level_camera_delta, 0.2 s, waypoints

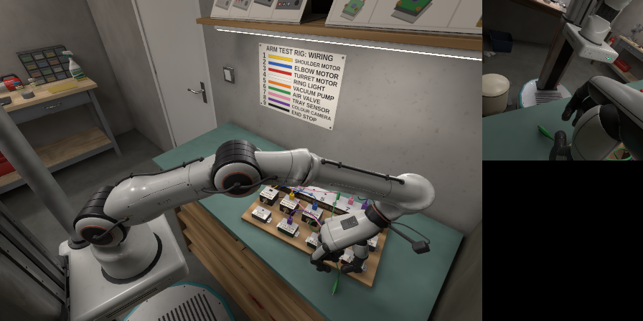R 222 678 351, -4 99 -17, -100 -3 9, 10, tips 24 45 155, 25 91 157, 9 62 105, -14 57 94, -30 56 84. Base. Camera 731, -4 60 80, 100 7 0

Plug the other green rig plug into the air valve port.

R501507505504507500499t500500500i500500500m500500500r500500500l501500500 B500500500
